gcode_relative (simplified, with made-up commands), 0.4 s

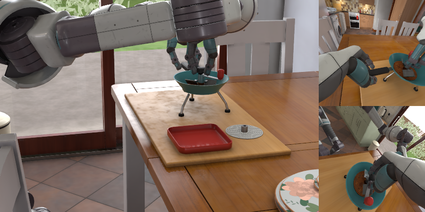R 667 -267 936, 2 0 -100, -19 98 0, 22, tips 21 38 152, 33 79 155, 9 81 154. L 742 -99 902, -25 -56 -79, -91 41 0, 30, tips 21 -33 153, 30 -83 155, 6 -83 154. Camera -465 -1500 1406, 58 74 -34, 79 -61 1

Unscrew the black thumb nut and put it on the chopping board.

T1 G91 G1 X2.5 Y0.6 Z1.5 A0.1 B0.1 C49.1 S7.1
T2 G91 G1 X0.0 Y0.0 Z0.0 A0.0 B0.0 C0.0 S29.6
